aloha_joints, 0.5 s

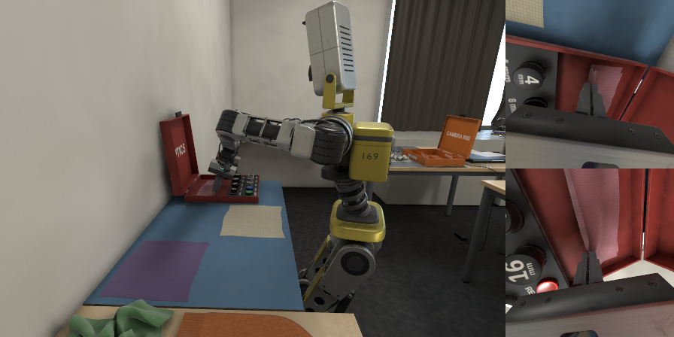R joints 76 42 -84 81 -108 66 -66, 581 -217 41, 33 10 -94, 89 29 34, 2. L joints 98 -7 -120 68 88 -66 6, 526 -46 41, 33 11 -94, 89 29 35, 2. Torso joints 418. Base. Camera -20 959 466, 33 -90 -28, -94 -35 0
[1.706, -0.117, -2.090, 1.189, 1.534, -1.143, 0.100, 0.02, 1.324, 0.726, -1.469, 1.417, -1.884, 1.160, -1.159, 0.02, 0.418, 0.000, 0.000, 0.000]

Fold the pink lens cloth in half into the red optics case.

[1.693, -0.125, -2.100, 1.225, 1.508, -1.136, 0.154, 0.04, 1.299, 0.763, -1.475, 1.469, -1.899, 1.139, -1.142, 0.00, 0.418, 0.000, 0.000, 0.001]
